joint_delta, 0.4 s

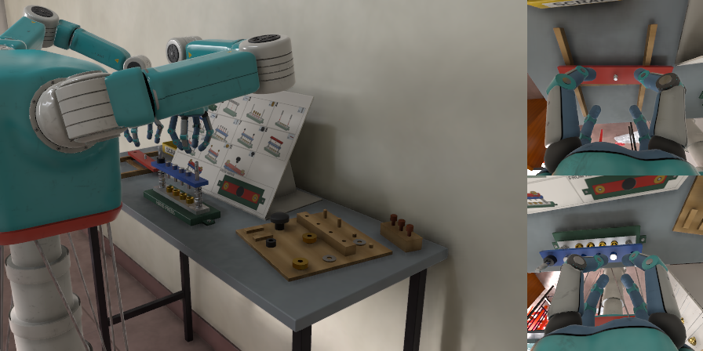R joints 96 36 -73 111 -82 88 55, 361 -45 167, 1 1 -100, -77 -64 -1, 30, tips 0 -22 123, 22 0 123, 0 22 123, -23 0 123. L joints 97 79 -107 108 -79 65 -8, 438 363 87, 0 0 -100, 63 -77 0, 70, tips 0 42 124, 42 0 123, 0 -42 123, -42 0 124. Torso joints 397. Base. Camera -266 -1102 506, 59 74 -32, 78 -62 -1

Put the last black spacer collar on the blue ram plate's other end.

R434664505600489492453501i500500500m500500500r500500500 L500500500500500500500499i500500500r500500500
